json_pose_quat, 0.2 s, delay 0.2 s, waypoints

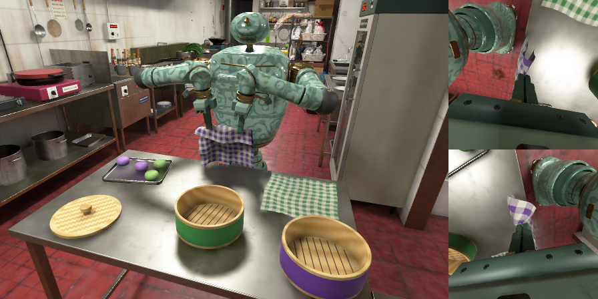R 408 -95 186, -9 14 -99, -99 4 10, 2. L 408 35 186, -11 -14 -98, 99 -1 -11, 2. Base. Camera 1389 233 554, -88 -24 -42, -26 96 1
{"right": {"position": [0.408, -0.095, 0.186], "rotation": [0.017, -0.689, 0.719, 0.084], "gripper": 0.002}, "left": {"position": [0.408, 0.035, 0.186], "rotation": [0.008, 0.706, 0.702, -0.088], "gripper": 0.002}, "base": [0.000, 0.000, 0.000]}

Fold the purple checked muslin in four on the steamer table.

{"right": {"position": [0.442, -0.096, 0.147], "rotation": [0.000, -0.689, 0.718, 0.101], "gripper": 0.005}, "left": {"position": [0.441, 0.034, 0.147], "rotation": [-0.008, 0.705, 0.702, -0.102], "gripper": 0.000}, "base": [0.000, 0.000, -0.001]}
